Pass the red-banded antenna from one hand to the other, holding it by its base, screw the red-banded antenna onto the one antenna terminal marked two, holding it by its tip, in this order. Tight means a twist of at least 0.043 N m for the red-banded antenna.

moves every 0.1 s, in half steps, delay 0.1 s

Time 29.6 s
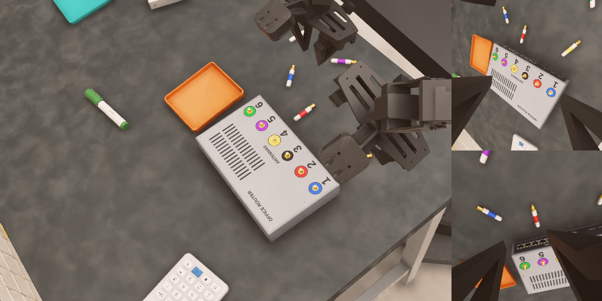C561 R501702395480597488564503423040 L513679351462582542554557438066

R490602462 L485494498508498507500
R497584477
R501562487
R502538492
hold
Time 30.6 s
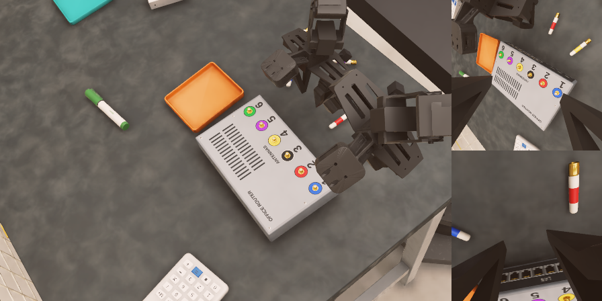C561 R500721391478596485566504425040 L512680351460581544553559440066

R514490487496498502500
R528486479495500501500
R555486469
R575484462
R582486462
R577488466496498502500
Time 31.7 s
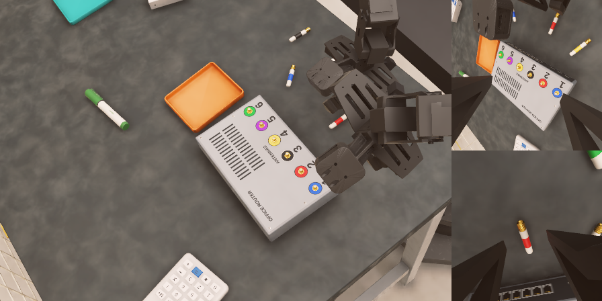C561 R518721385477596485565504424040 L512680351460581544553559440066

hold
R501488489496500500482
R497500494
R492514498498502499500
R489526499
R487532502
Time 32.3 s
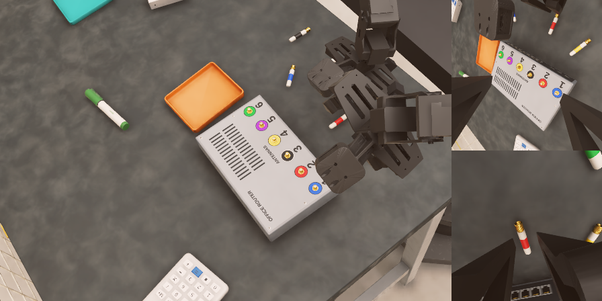C561 R518723384477596485565504424022 L512680351461581544553559440066

R491528500
R495520497
R498510496
hold
hold
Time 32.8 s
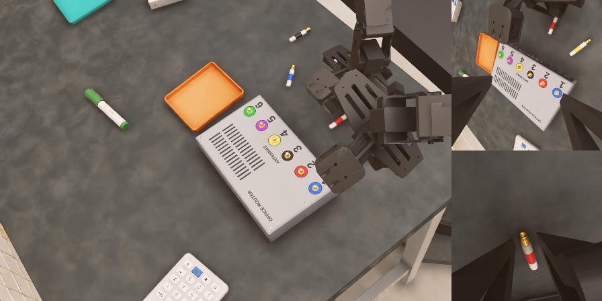C561 R517728385477596486565504424022 L512680351461581544553559440066

hold
R498494496497502501478 L494482499501500505467
L492476498
L491476495503502506500
R499488495 L490474494
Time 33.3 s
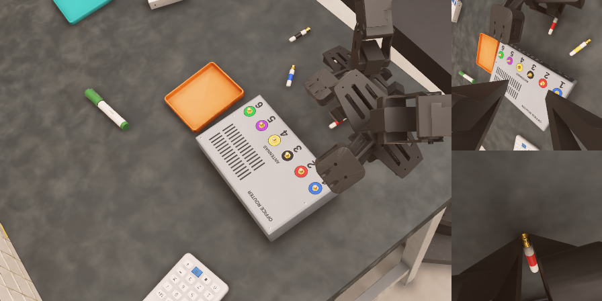C561 R517729385477596486564504423008 L512680351460580544553559440033

R499458490495498501500 L491476492
R498422483490496501500 L490476490503500506500
R498394480484490500500 L489478491
R494372474476486498500 L486480492503500506500
R489382466468480496500 L483484497503500506500
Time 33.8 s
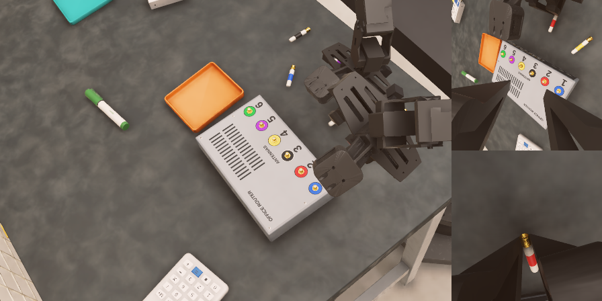C561 R517723385477596484567503426008 L511679350460579546552561440033

R483408465465474496500 L483488502
R480428463461470496500 L481492505503500506500
R479436460461470496500 L480492507503500506500
R482436460459470495500 L479494509
R482436460459470495500 L482494511503502506500
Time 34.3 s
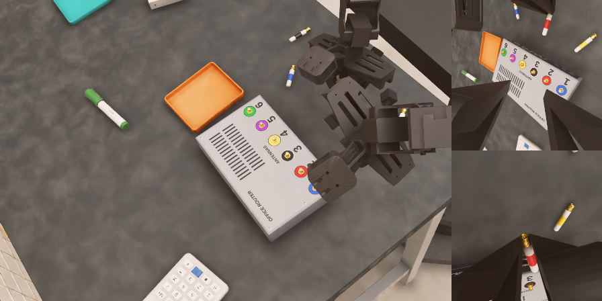C561 R514712379485591462580489441008 L508681350460579547552562441033

R482434460459468495500 L484494512
R482432460458470492500 L486492513503500506500
R481432461458470492500 L486492513
R482432462458472492500 L486492513
R483438461459474491500 L486492513
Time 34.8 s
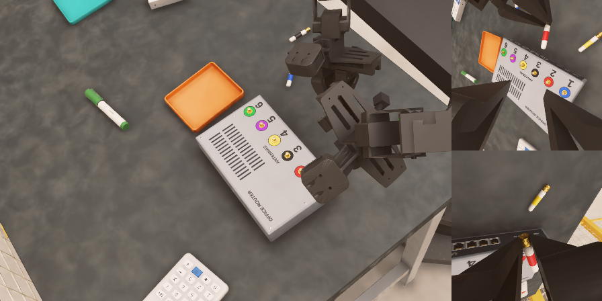C561 R511707372501581442592476468008 L506684351459578547552562441033

R484444459462474490500 L486488513
R483446458462474490500 L487486511
R482450460463476488500 L490486510
R482452460466476487500 L490486510
R484450463467480488500 L490486510
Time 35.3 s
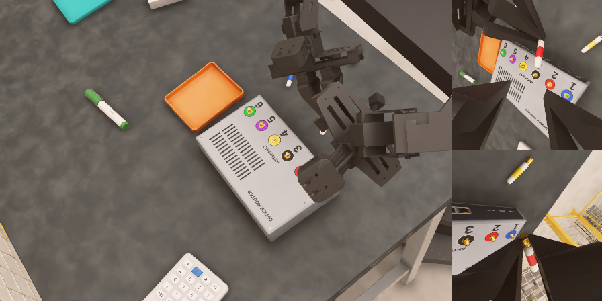C561 R508701366518566427595469496008 L505686352459578547552562441033

R487456470474484490500 L491486508
R492460474479488493500 L491484508
hold
L491480508
hold
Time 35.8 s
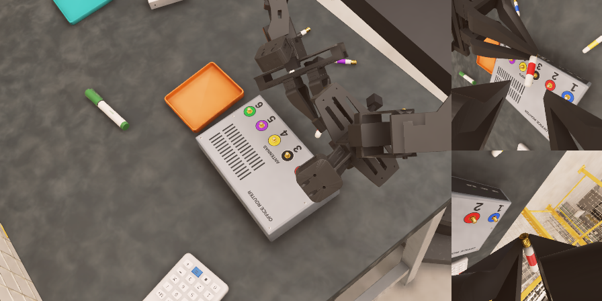C561 R506697362529555422593465510008 L505687352459578547552562441033

R498478492493500500500
hold
hold
R497480494 L491488508500502504489
L486496513498502503500
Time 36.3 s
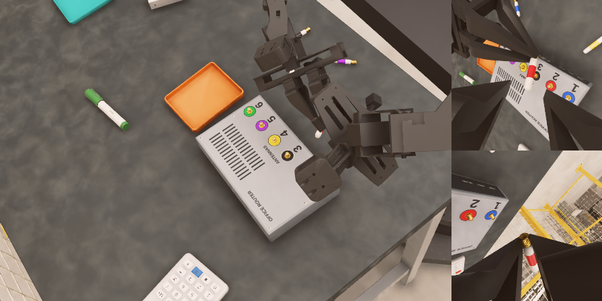C561 R507697362529554421593465511008 L505687353459578547552562441033

L482504515
L480506519
L481502517
L482498515
hold
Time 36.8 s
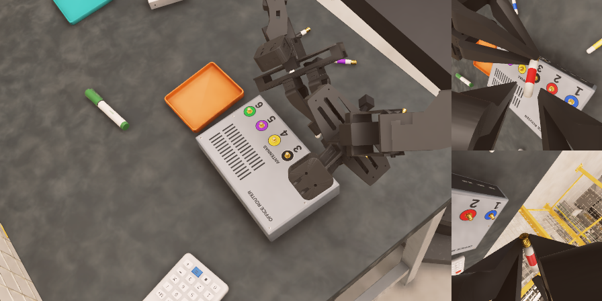C561 R507697362529554421593465511008 L502692355461579547552561440022

L489484507500500507500
hold
hold
L496466500500500507478
L498456499501500510500
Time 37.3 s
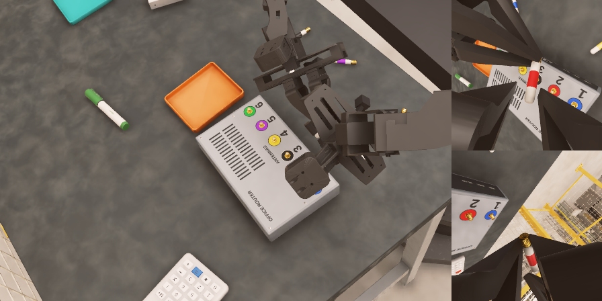C561 R507697362529554421593465511008 L501692356460579547552561440022

L499454497
L500452500
hold
hold
R497482494496500500540
R497482494496500500540
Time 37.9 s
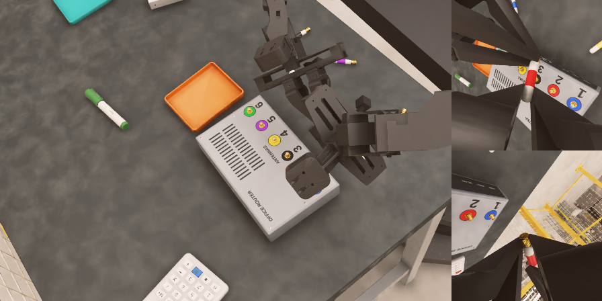C561 R507697362529554421593465511010 L502692355460579547551561440007

R497482494496500500540
R497480494496500500524
hold
hold
R495478497
R492464509495500501500
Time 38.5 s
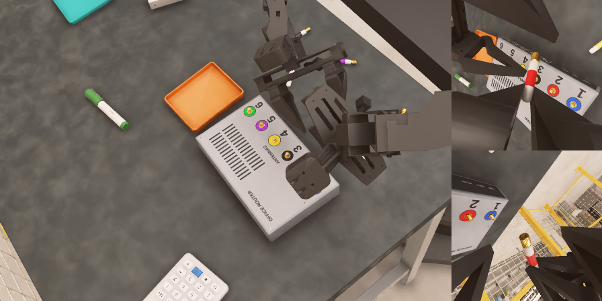C561 R507697362530554421593465511066 L502693355460579547551561440007

R487446527
R475432552494496506500
R461420565495490509500 L496452500
R448440555500482516500 L493458500495498509500
R442470536503476523500 L487466502488496509500
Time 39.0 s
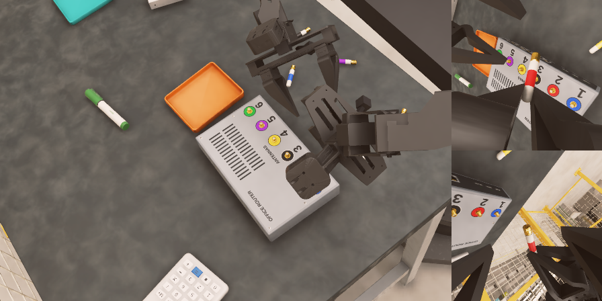C561 R502692370532556424593467514066 L502693355460579546552561440007

R444486521506470526500 L485476503475494511500
R448490510505466531500 L484488504466492511500
R451500509508466530500 L482494503461490512500
R448502510508466530500 L481496501457490510500
R447500509508466530500 L480492495456490512500
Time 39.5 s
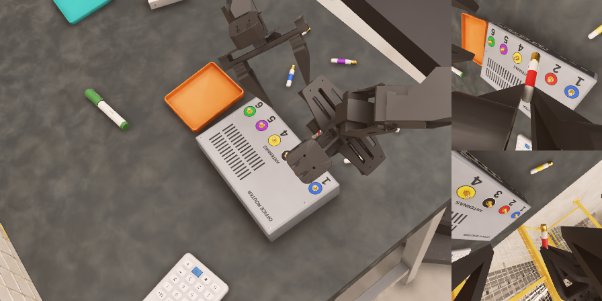C561 R492694375536567435593482533066 L500694355456586525555548432007

R445502508508466530500 L479490493455490511500
R444502509508468530500 L479488493455490511500
R444500509508468530500 L481488494455488511500
R445500508508468530500 L481486494455488511500
R445500508507468527500 L481486494455488511500
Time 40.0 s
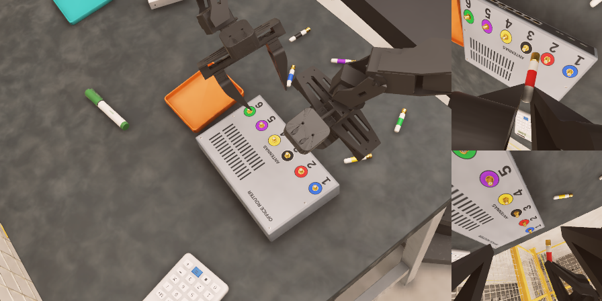C561 R482697377535579450585496553066 L497697353452587495560528425007

R449502508506470526500 L481484494455490511500
R455506506505474524500 L481484494455488511500
R468514504504482516500 L481482494455488511500
R481520501 L483486493456488512500
R491512500 L487498495464490511500
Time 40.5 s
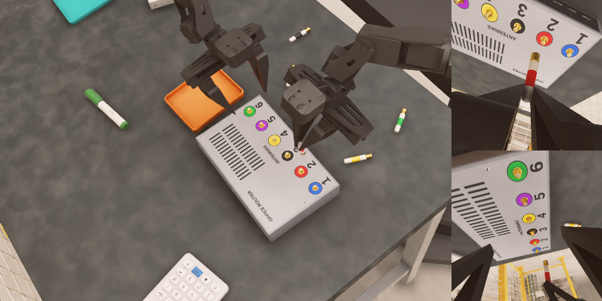C561 R475703379532586460575503566066 L494698352450579464565507424007

L489512496473492510500
L492522498484496507500
R495492497 L495524497491498504500
L497510498
L497502498
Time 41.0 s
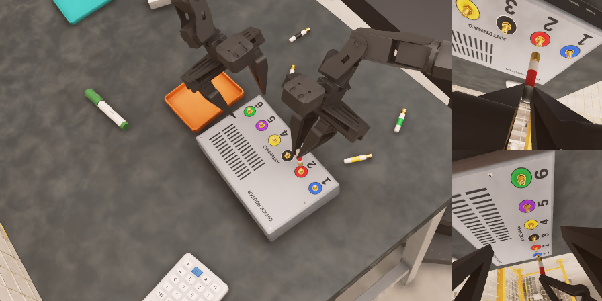C561 R475704379532586460574503567066 L493705351450573453567499426007

L497492501
hold
L496484500
L494466499504500509500
L491456495507500511500
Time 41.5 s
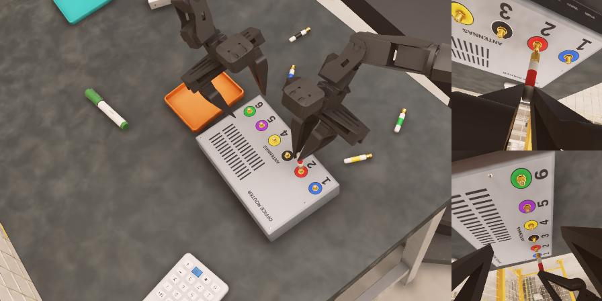C561 R475704379532586460574503567066 L493706351450573453567498426007

L492468493506500510500
L493478492503500506500
L495486493
L496486495
L496488495
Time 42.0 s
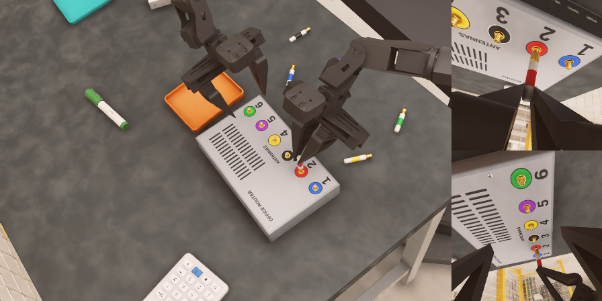C561 R475704379532586460574503567066 L493708350449573454567499426007

L495492497502498504500
hold
L496494495
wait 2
L492474498503508506500
L489458499504520509500
L489454499504534509500
L489454499503544511500
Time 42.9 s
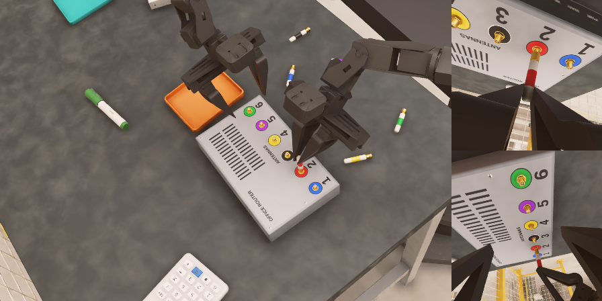C561 R475704379532586460574503567066 L493708350446572457562499422007

L488456500505552512500
L488456500505558512500
L488458500504564509500
L489458503504568509500
L491460504506570510500
